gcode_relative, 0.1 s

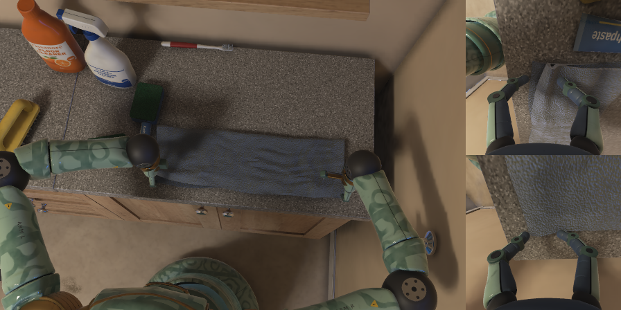R 381 -360 33, 0 0 -100, 100 2 0, 31, tips 0 -21 97, 0 21 97. L 372 73 32, 0 0 -100, 100 2 0, 32, tips 0 22 96, 0 -22 97. Camera 127 -135 1062, 28 3 -96, 10 -100 -1

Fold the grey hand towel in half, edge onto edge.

T1 G91 G1 X-1.2 Y-0.2 Z11.0 A0.0 B0.0 C0.0 S31.3
T2 G91 G1 X-1.7 Y-0.2 Z9.6 A0.0 B0.0 C0.0 S32.2
